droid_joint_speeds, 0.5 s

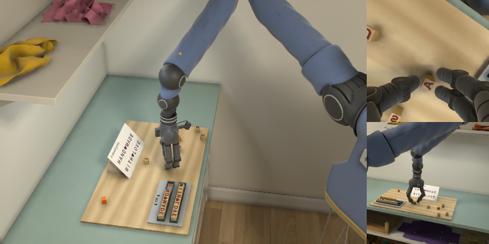R joints -13 117 -14 121 -51 9 41, 500 -624 846, 2 3 -100, 13 99 3, 22, tips 0 -23 176, 15 22 178, -15 22 178. Torso joints 621. Base. Camera 1017 576 1920, -36 -74 -57, -90 43 1

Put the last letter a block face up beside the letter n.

[-0.03, -0.02, 0.01, -0.01, 0.01, -0.02, 0.00, 0.93, 0.000, 0.010, 0.000, 0.000, -0.009, 0.000, 0.000, -0.010, 0.000, 0.000, 0.000, 0.000, 0.000]
